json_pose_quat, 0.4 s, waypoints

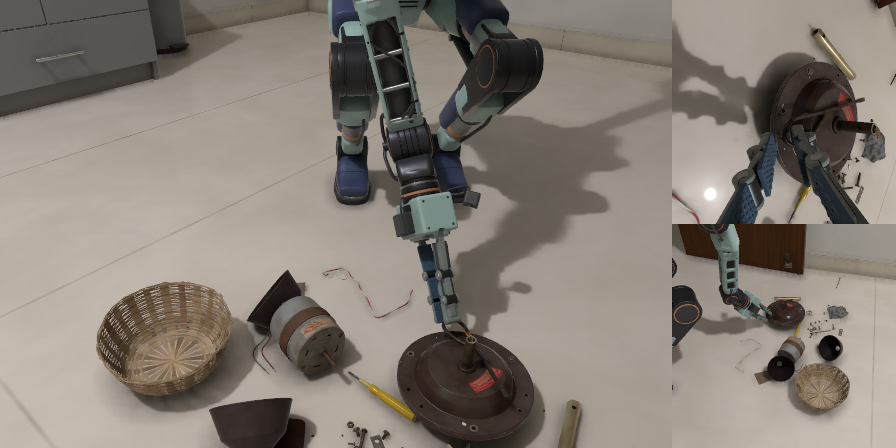R 518 -34 81, 60 14 -79, 77 19 61, 22. Camera 1139 -259 636, -85 7 -53, 8 100 0
{"arm": {"position": [0.518, -0.034, 0.081], "rotation": [0.201, 0.584, 0.745, 0.254], "gripper": 0.022}}

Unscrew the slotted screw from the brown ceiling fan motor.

{"arm": {"position": [0.527, -0.031, 0.070], "rotation": [0.212, 0.579, 0.740, 0.268]}}
